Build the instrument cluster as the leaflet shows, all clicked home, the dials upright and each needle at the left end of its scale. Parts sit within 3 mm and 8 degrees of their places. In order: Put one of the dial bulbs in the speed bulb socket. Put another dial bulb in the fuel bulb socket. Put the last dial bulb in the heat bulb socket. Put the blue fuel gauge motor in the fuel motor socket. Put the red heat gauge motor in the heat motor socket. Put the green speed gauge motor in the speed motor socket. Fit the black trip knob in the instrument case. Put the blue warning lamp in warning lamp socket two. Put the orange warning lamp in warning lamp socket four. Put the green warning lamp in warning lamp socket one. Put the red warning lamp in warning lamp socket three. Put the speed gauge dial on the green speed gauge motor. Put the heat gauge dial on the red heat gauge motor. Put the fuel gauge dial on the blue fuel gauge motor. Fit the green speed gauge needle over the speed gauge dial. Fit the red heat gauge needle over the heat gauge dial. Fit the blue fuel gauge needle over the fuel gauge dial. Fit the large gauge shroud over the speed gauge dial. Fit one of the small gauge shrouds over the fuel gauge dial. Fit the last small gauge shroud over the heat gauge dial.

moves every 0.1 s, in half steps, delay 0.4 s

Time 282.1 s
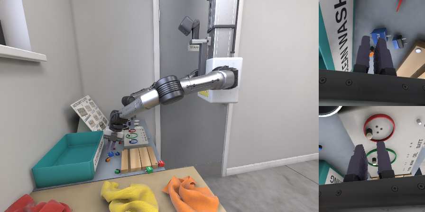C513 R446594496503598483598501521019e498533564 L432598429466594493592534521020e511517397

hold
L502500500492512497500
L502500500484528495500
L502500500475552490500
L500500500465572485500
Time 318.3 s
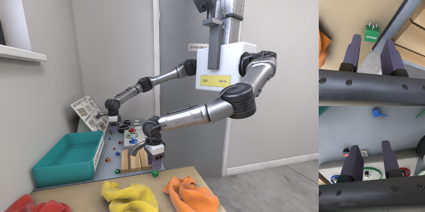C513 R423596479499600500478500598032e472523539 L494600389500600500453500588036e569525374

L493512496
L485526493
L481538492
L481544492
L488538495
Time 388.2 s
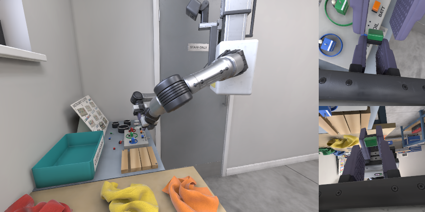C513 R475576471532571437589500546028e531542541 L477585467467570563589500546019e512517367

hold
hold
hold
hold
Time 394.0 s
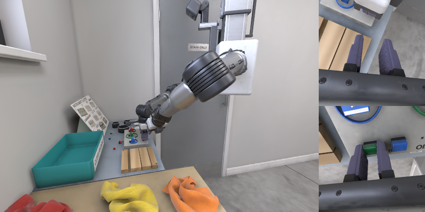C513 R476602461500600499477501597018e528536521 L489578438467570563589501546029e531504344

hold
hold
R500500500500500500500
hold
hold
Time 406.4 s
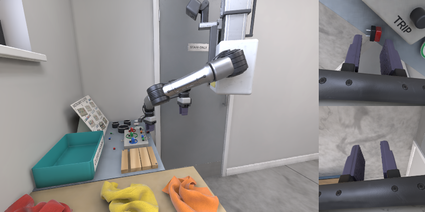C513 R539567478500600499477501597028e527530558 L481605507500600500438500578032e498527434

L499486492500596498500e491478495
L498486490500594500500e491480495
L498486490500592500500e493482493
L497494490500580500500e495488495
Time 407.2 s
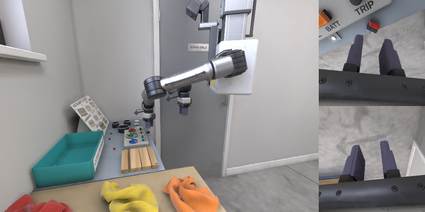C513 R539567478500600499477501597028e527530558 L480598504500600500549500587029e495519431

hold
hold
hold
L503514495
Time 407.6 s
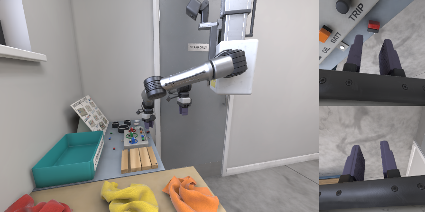C513 R539567478500600499477501597028e527530558 L480600503500600500569500573029e495519430

L507528493
L509542491
L505546495
L504538497
L502524500500500500471
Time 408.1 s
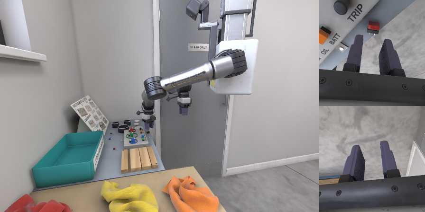C513 R539567478500600499477501597028e527530558 L481602503500600500569500573029e495520431

hold
hold
hold
hold
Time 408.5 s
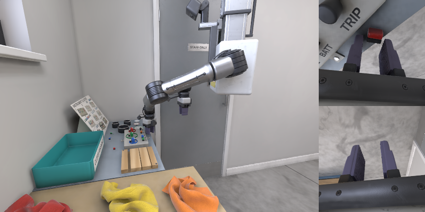C513 R539567478500600499477501597028e527530558 L482610502500600500568500573029e497525431

hold
hold
hold
R494486501
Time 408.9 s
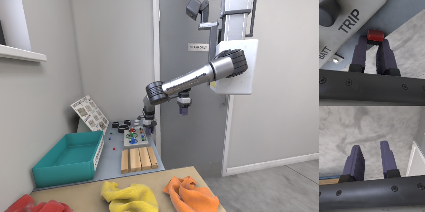C513 R539567478500600499477501597028e527530558 L482611502500600500568500573019e498526431

R486466504
R473432506e473428506 L498500500
R461406510e469408509
R453388511e469380509 L498500500
R453384511e477384512
R453384509
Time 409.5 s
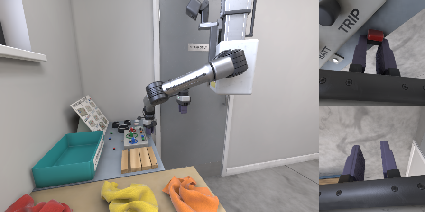C513 R537560478500600499477501597028e525524559 L482611501500600500568500573019e497526431

R457394509e493412509
R469420507e497416507
R481448505e501438506
R490476503
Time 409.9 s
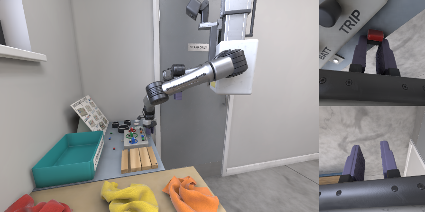C513 R527537480500600499477501597028e520502561 L482611502500600500569500573019e497526431

hold
hold
hold
hold
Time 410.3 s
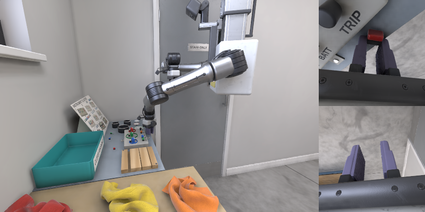C513 R522525481500600499477501597028e520490563 L482611502500600500568500573019e498526431

L500492500
L500480500500500502500e493482495
L497464494507500509500e486470476
R498502500 L494456489517500518500e483464452
R490510500498506498500 L490454477531500534500e485470417
R480520503497512494500 L487458470544500548500e492478398
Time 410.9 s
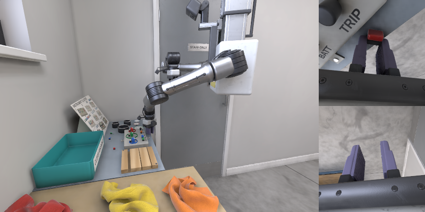C513 R522525481500600499477501597028e520489563 L482610502500600500568500573019e497526431

R465534507495520491500 L489462465553500553500e506500384
R451546512492528487500 L491464467553500553500
R439554513490534485500 L491462469553500553500e546566380
R430566517489540481500 L490456471551500553500e560576390
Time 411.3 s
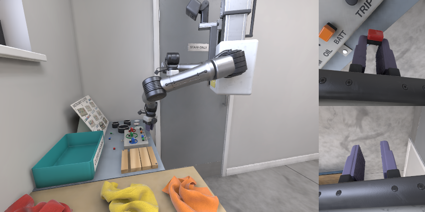C513 R521526482501600498479502598028e520490563 L480601499482597515568501573019e494519422

R416578519488546477500 L486454472548500549500
R408586520490550473500 L487462482534500535500
R406586520492552471500 L489476492517500518500
R406584522493552469500 L492488499505498507500
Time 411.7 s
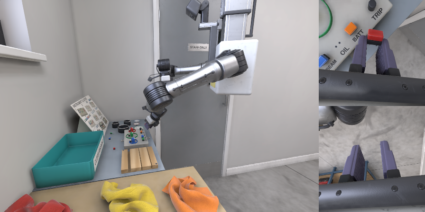C513 R510536484510599491500509600028e521498567 L479593492450573546568500573019e499524398

R406584520493550469500
R416580517495544470500
R427576513498540472500 L500502500500500500500
R454562503499528482500
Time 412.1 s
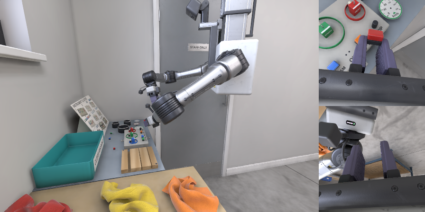C513 R489555488526594478541510591028e524513566 L476586488436550559568500573019e509534385

R481550495500516490500 L498500500
R498534490e499510482
R503520491
R501506496
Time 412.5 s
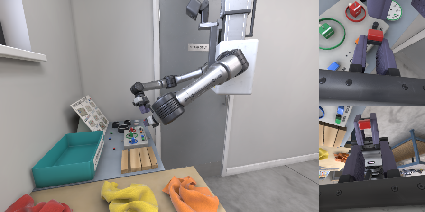C513 R475571491536587467566501576028e523521556 L476586488436550559568500574019e509534385

R500502500500500500500
R500500500
hold
hold
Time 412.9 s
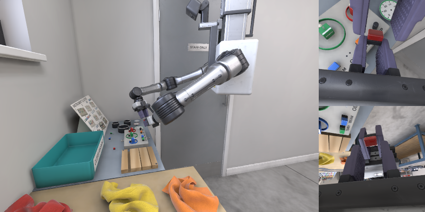C513 R475575490537587466567500574028e523523553 L476586488436550559568500574019e509534385

hold
R504508497
R507516493
R509520493
R507516493500500500471
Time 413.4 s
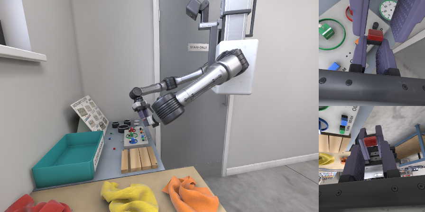C513 R475576490537587466567500574028e523523553 L476586488436550559568500574019e509534385

R503510495
hold
R500500500
hold
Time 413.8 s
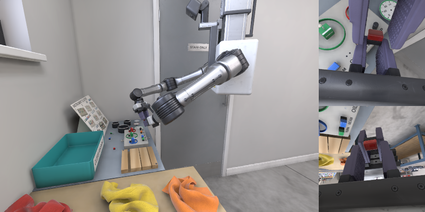C513 R476578489537587466567500574028e523525553 L476586488436550559568500574019e509534385

hold
hold
hold
L500500500500500500510
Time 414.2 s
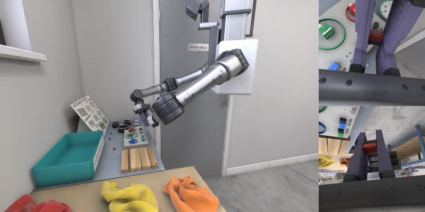C513 R476579488537587467567500574019e524525552 L476586488436550558568500574019e509534385

hold
hold
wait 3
L504500497
L511500490
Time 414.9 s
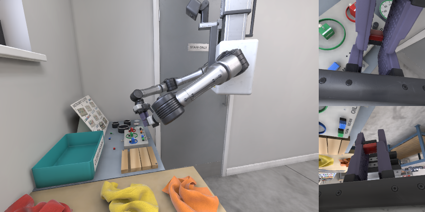C513 R476579488537587467567500574018e524525552 L476586489436550558568500574029e509534385

L518500475
L526498456
R500504498501494504500 L518494431e525482436
R497508494500486512500 L502488407e532466418
R494518489502468524500 L485484391e539454409
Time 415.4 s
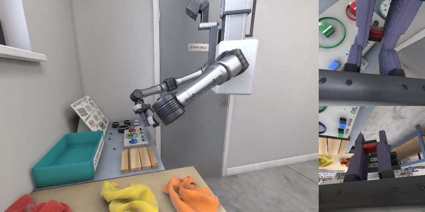C513 R476579488537587467567500574018e524525552 L478586487436550559568500574029e509534384

R489528483504448538500 L477482386e545448408
R488538477509430547500 L477484404e541456425
R486540478514422550500 L483488432e531468449
R485540480517422546500 L490494463
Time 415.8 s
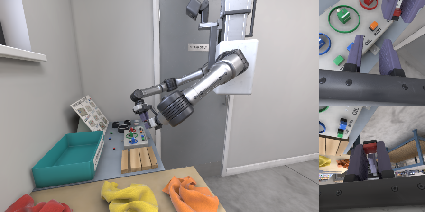C513 R476580488534589469562504578018e523525552 L480584472436550558568500574029e514531372

R485538482518428538500
R490538485516442526500
R495536491510464515500
R497530496505484507500e502504484
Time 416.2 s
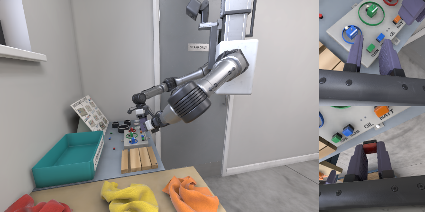C513 R474588483514598488514510598018e522524547 L476581454436550558568500574029e523522357

R500520500
R498510500 L500500500
R500506500
hold
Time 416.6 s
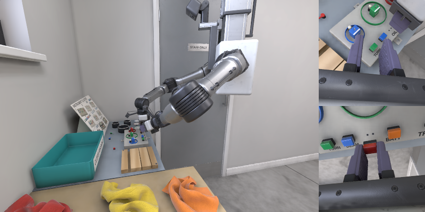C513 R472596481500600500478500598018e522525541 L476581453436550559568500574029e523521356

hold
hold
hold
R502504500
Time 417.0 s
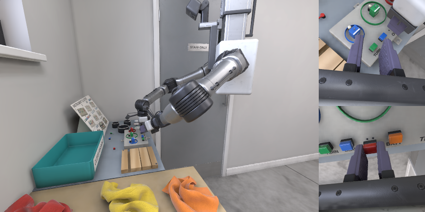C513 R472598480499600500477500597018e522526540 L476581453436550558568500574029e523521356

R502508500
R502512500
R502512498
R500512500
R500512500
R498512502
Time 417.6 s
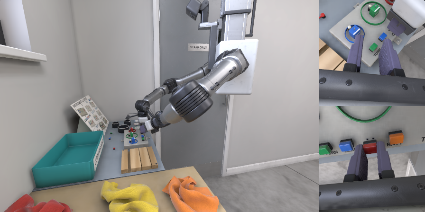C513 R472599480499600500478500597018e522526540 L476581453436550558568500574029e523521356

R500514502
R502518502
R504522501
R507524503
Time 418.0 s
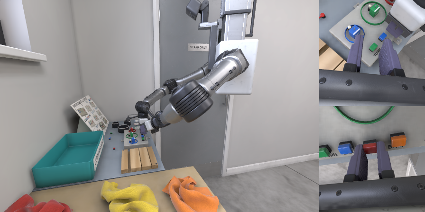C513 R472601480500600500478500597018e523527539 L476581454436550558568500574029e523521356

R507526503
R509528505
R511532504
R513536504
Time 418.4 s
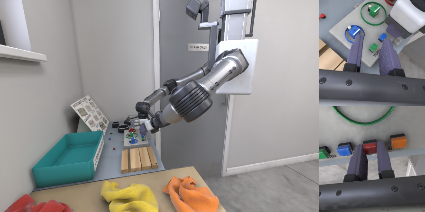C513 R472602480499600500478500597018e523528539 L476581453436550558568500574029e523521356

R504502499500500500500
hold
hold
hold
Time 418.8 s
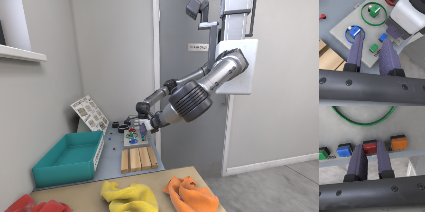C513 R472602480498600499478500597019e523528539 L476581453436550558568500574029e523521356

hold
hold
R502500500500500500500
hold
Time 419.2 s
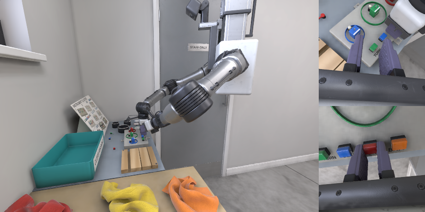C513 R472602480497600499478500597018e523528539 L476581453436550558568500574029e523521356

hold
hold
R500500500
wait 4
R500500500500500500510
hold
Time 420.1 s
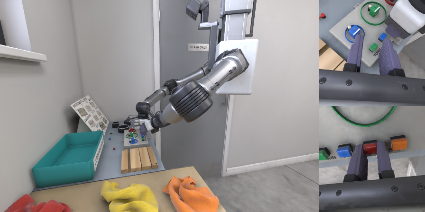C513 R472602480497600499478500597018e523528539 L476581453436550558568500574029e523521356

hold
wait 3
R502496500
R504490499
R501478506500502498500
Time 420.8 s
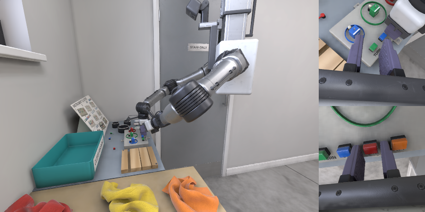C513 R472602480497600499478500597028e523528539 L476581453436550558568500574029e523521356

R496468517500506498500
R488468538500516498540
R479478572500530498540
R471492600500542498540
R464500619502550498540
